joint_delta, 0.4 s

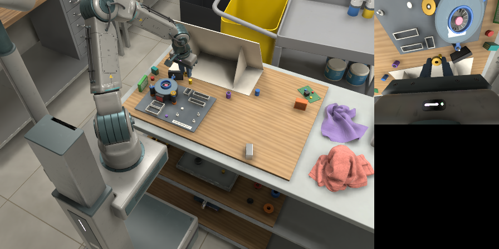R joints -42 39 -54 115 50 41 143, 544 -1 120, 15 -1 -99, 9 100 0, 25. Torso joints 524. Base. Camera -474 -606 1180, 55 33 -77, 48 -88 -3

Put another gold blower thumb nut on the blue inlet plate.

R417502495504499498544490 B500500500
